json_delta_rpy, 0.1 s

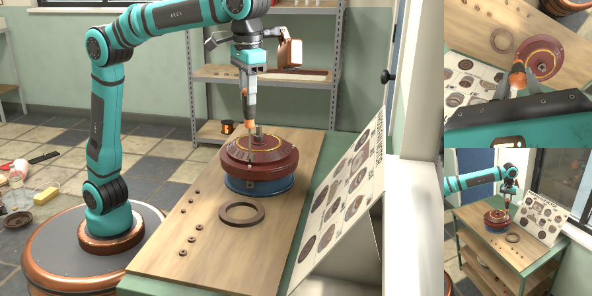R 669 -322 291, 0 0 -100, -52 86 0, 31. Base. Camera 832 -1323 620, -21 89 -41, 98 21 -4

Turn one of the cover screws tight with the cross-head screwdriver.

{"arm": {"position": {"x": 1.1, "y": 0.4, "z": 0.0}, "rotation": {"roll": -0.2, "pitch": 0.0, "yaw": 11.6}, "grip": 0.00}}
